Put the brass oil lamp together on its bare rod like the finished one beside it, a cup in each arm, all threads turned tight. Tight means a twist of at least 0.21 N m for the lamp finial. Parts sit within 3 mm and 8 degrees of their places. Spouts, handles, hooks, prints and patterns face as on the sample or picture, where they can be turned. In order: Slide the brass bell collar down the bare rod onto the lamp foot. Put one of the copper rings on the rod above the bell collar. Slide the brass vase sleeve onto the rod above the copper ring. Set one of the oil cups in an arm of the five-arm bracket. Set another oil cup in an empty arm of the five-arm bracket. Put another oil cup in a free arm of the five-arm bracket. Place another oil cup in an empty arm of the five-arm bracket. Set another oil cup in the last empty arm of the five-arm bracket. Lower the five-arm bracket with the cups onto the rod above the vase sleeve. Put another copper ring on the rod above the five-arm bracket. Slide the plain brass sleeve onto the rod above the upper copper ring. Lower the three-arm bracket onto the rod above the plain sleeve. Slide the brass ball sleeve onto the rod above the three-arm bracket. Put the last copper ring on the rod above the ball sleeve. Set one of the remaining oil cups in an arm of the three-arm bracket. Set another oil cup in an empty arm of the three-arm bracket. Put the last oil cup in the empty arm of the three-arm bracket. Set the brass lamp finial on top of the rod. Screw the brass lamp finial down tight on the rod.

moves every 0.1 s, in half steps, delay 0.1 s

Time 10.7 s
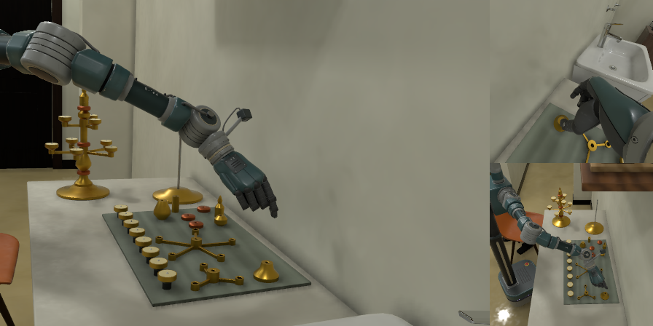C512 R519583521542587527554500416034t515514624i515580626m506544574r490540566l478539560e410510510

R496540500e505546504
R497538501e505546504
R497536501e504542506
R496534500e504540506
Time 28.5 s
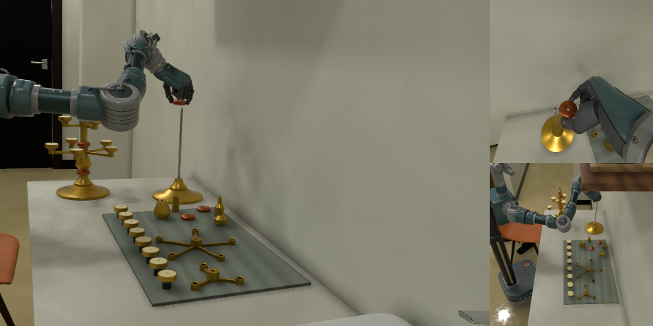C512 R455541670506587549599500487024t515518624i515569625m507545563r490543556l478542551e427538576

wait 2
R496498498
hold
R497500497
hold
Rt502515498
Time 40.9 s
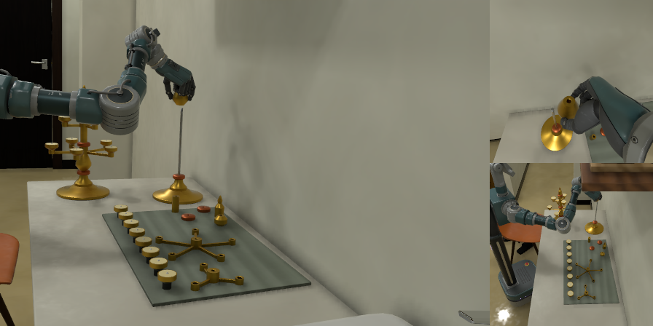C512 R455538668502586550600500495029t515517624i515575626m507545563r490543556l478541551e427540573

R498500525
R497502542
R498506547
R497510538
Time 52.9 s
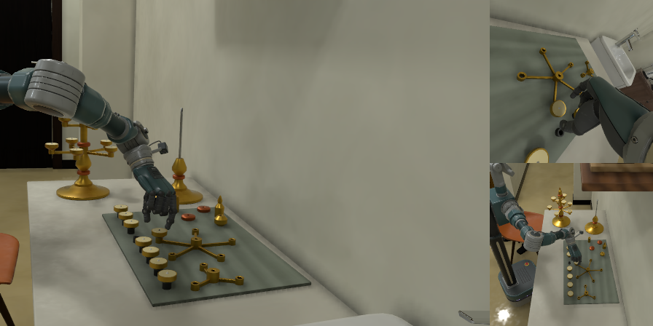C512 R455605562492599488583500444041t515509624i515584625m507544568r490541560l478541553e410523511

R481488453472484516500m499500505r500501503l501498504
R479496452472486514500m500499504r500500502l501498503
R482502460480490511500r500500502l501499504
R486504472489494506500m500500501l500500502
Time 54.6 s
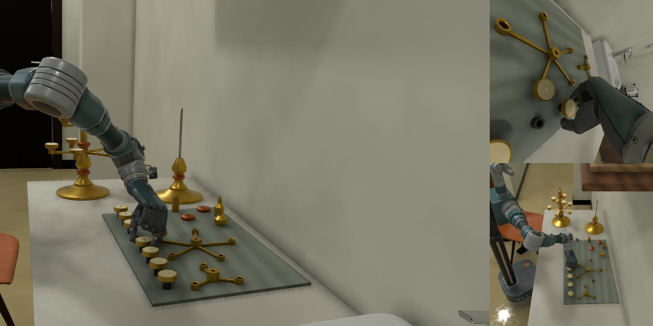C512 R450614549483593467589500454027t515517624i515574626m506544574r490540566l479539560e411523512

Rt500504500i500495500
Rt500504500i500499500
Ri500495499l500501499
Rt501509498i501489497m500500497r500500497l501501498
Rt501514497i502484496l501500497
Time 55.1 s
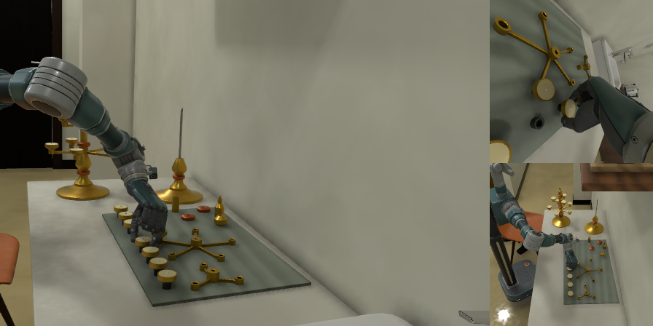C512 R450614549483593467589500454023t515520625i515571626m506544574r490540566l478539559e411523512

Rm500500497r500500497l501500497
Rt501515497m500500497r500500497
R497496501m500500497r500500497l500500498
R497486501m500500497r500500497l500500498
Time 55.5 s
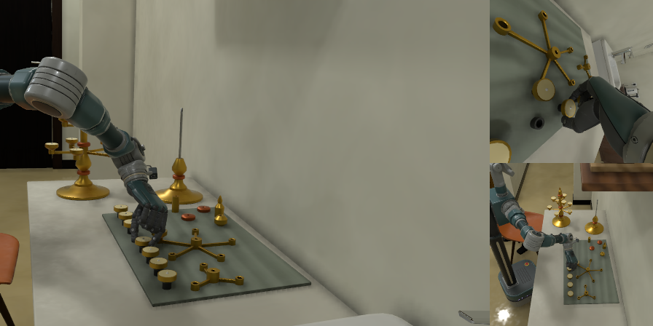C512 R450614549483593467589500454021t515521624i516570625m506544569r490540562l479539556e411523512

R498472499
R503464497m500500497r500501497l500501498
R514460493
R533464483m500500497l500501498
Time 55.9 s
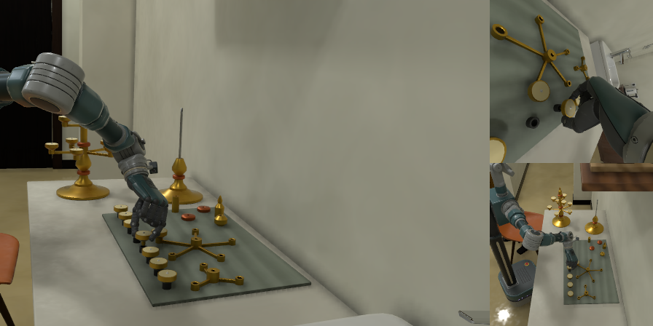C512 R451609549483593467589500454021t515521624i516570625m506544566r490540559l479540553e409520510

R549470475m500501498r500501498l500501498
R563486470
R564500471
R549508477m500501499r499502499l500501499
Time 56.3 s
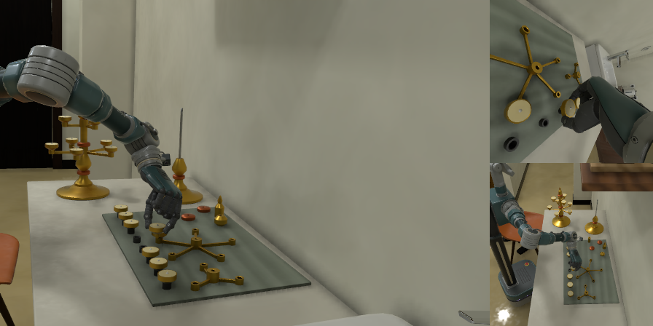C512 R463604543482593467589500454022t515521624i516570625m506545564r490541556l478541551e408519510

R530506485
R514502493
hold
hold
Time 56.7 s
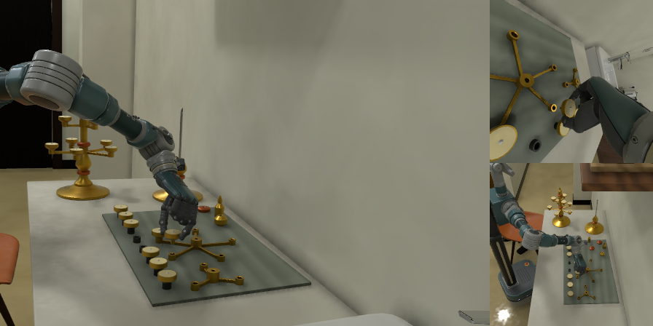C512 R469605540482593467589500454022t515521624i516570625m506545563r490543556l478542550e409520510

hold
R496508498
R497520497504500500500
R497526497
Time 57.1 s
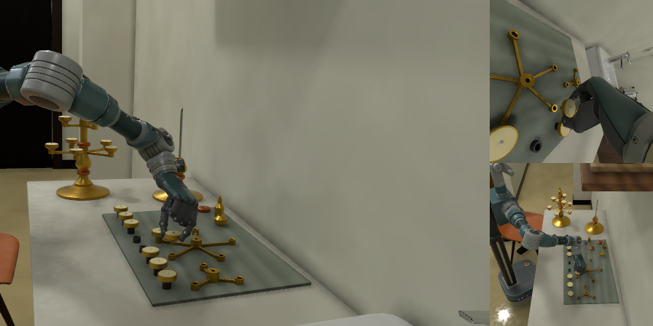C512 R469608540483593468589501454022t515521624i516570625m506545563r490543556l478542550e409520510

R496526498504502500500
R496524500
R496518498
R498514499
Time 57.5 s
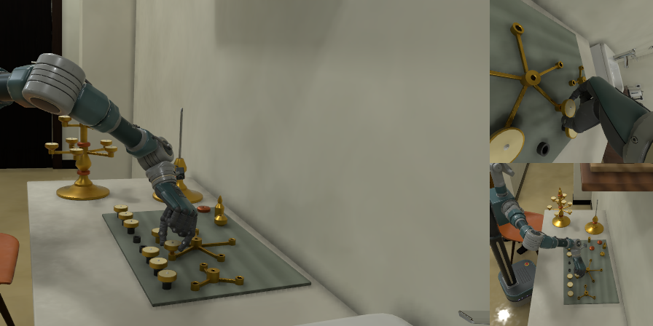C512 R469613540482594470588502453022t515521624i516570625m506545563r490543556l478542550e410522511

R498512499
R497508501
hold
hold
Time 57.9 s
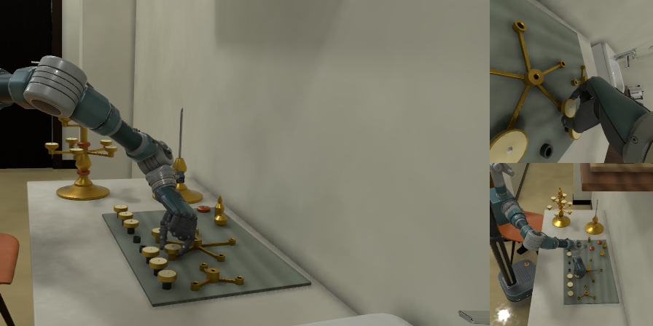C512 R469615540483594470588501453022t515521624i515570625m506545563r490543556l478542550e411523512

Rt502511498i501489498
R496500498t500504500i500496500
R496498498t500499500i500501500
R498496499t500499500i500501500
R498486499t500498500i500502500
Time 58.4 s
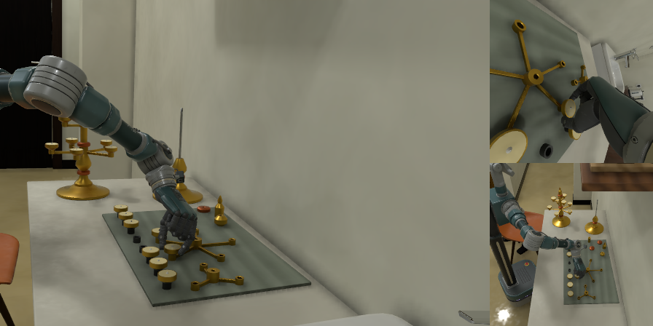C512 R469615540482594470588502453025t515519624i515571625m506545563r490543556l478542550e411523512

R496474498t500498500i500502500
R487464495498506499500t500495500i500506500m500499502r500499501l500499501
R476460490498514499500t500490500i500512500m500499505r500499502l501497503e488486488
R463466480497518501500i500511500m500500506r500498506l500499504e483480484
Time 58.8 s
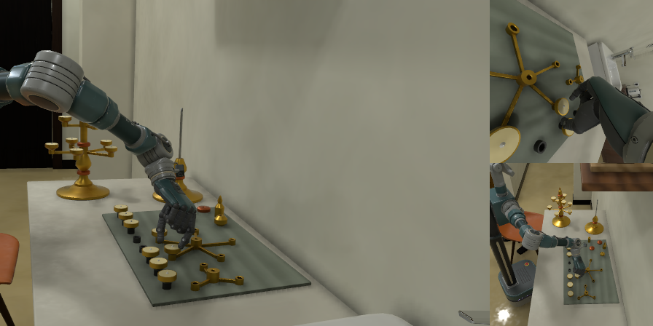C512 R467608539481594470586501449033t515514624i515578626m506544565r490542557l478541552e408519510

R451474473496520500500m500500506r500499504l501498504e481476483
R454484474496516500500m500500505l501499505e484478487
R466492482497510501500m500499505r500498503e490484494
R482496490499506502500r500498503l500500504
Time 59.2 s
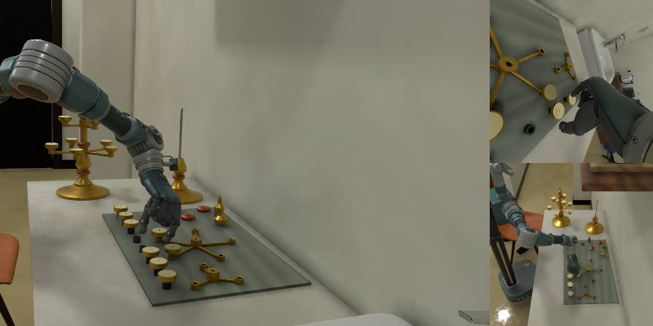C512 R458604534478593470580500440042t515508624i515585626m506544572r490540562l479539557e405515507

Rr500499503l500500502
hold
Rr500501501
R497502501t500503500i500498500r500501502
R497510501t500505500i500495500
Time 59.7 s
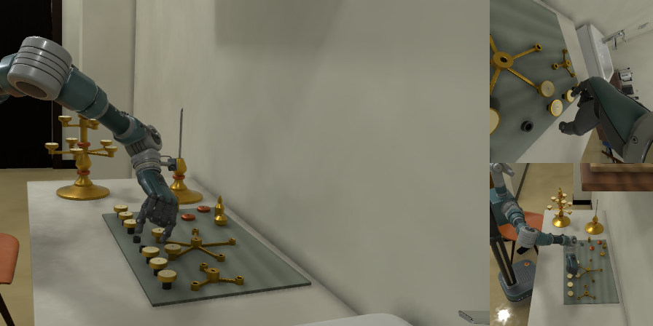C512 R457604534477593470579500439042t515508624i515585626m506544574r490540565l478539559e405514507

R497520501
R499532502t500504500i500495500
R499540502t500503500i500495500
R497536501501498498500t500503500i500495500
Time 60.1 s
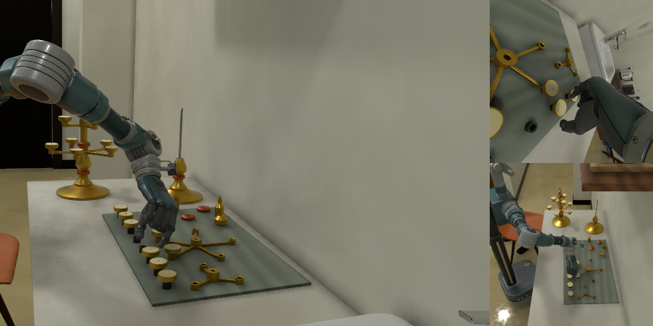C512 R457610534477593470579500439034t515513624i515579626m506544574r490540566l478539559e407518509

R497524501t501504500i500495500
R496510500t501504500i500494500
R497502501t500504500i500494500
Rt500504500i500494500
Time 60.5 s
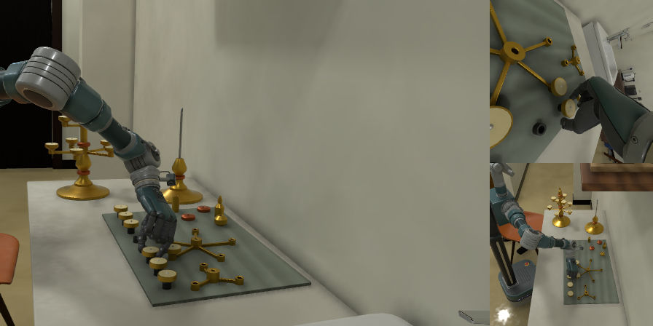C512 R457614534478593470580500439026t515517624i515573626m506544574r490540566l478539559e408519509

Rt500504500i500499500
Rt500501500
Rt500504499i501492498r500500499
Rt500509498i501486497m500500497r500500497l501501498
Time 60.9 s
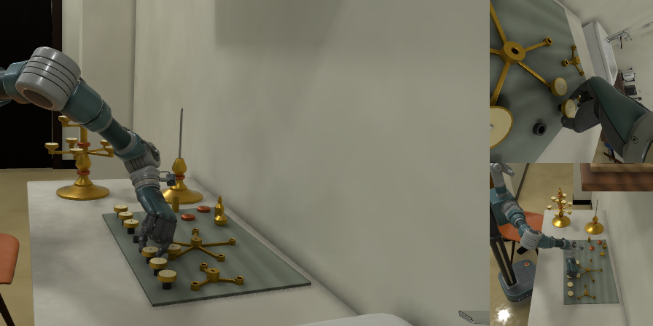C512 R457614534478593470580500439024t515519624i515572626m506544574r490540566l478539559e408519509

Rt501514497i502483496
Rm500500497r500500497l501501497
Rm500500497r500500497
Rm500500497l500500498
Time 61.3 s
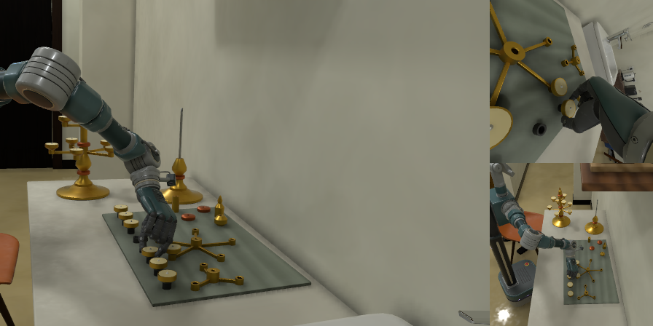C512 R457614534478593470580500439021t515520624i515570625m506544570r490540562l479540556e408519509

R497486501m500500497r500500497l500500498
R497474501
R504460502m500500497r500501497l500501498
R516450502498498499500
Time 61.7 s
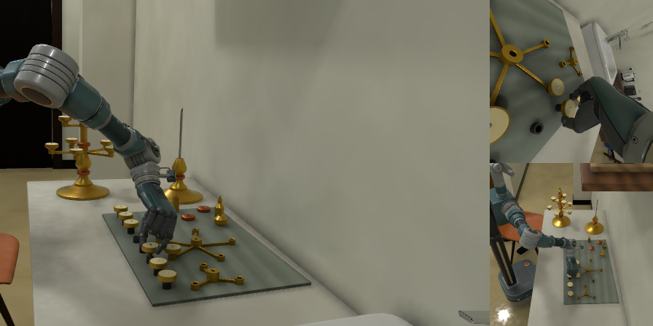C512 R458610534478593471580500440022t515520624i515569625m506544567r490540559l479540554e407517508

R536448507498490499500m500500497r500501498l500501498
R556454512499482502500
R572470519500478500500m500501498r500501498l500501498
R585490525500476500500
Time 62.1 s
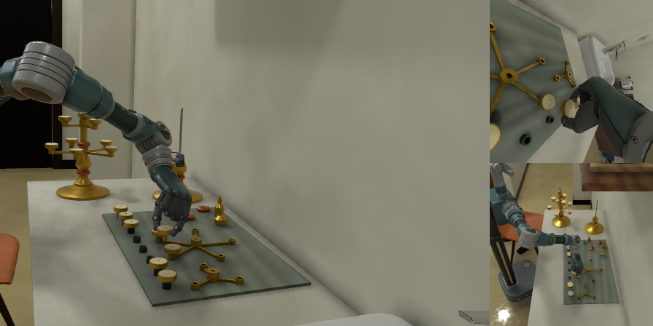C512 R470600537481593468586500449022t515520624i515569625m506544564r490541557l478541552e407518509

R591506525500476500500
R591516525500476500500r499501499
R581518525501478498500
R567516521499482497500
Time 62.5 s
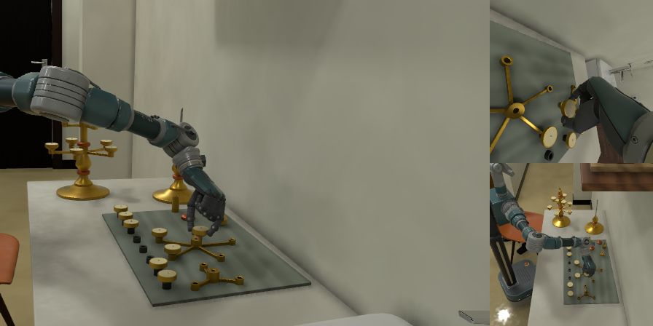C512 R490603542485593465593501464022t515520624i515569625m506545563r490542556l478542551e413530515

R548512514499488497500
R531508509
R514502504
hold
